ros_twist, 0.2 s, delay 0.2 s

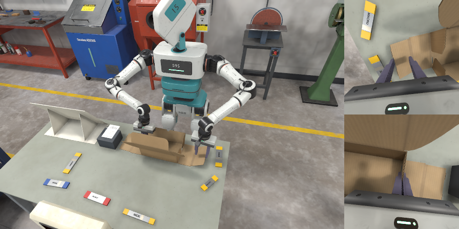R 513 -119 818, 29 0 -96, 0 -100 0, 2. L 508 247 851, -3 -7 -100, -8 -99 7, 52. Base. Camera 1276 380 1869, -70 -27 -67, -30 95 -7

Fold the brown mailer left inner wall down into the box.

right_twist: {linear: {x: 0.000, y: 0.000, z: 0.000}, angular: {x: 0.00, y: 0.00, z: 0.00}}
right_gripper: {position: 0.000}
left_twist: {linear: {x: 0.002, y: 0.139, z: -0.105}, angular: {x: -0.25, y: -0.09, z: 0.18}}
left_gripper: {position: 0.050}
cmd_vel: {linear: {x: 0.000, y: -0.001}, angular: {z: 0.00}}
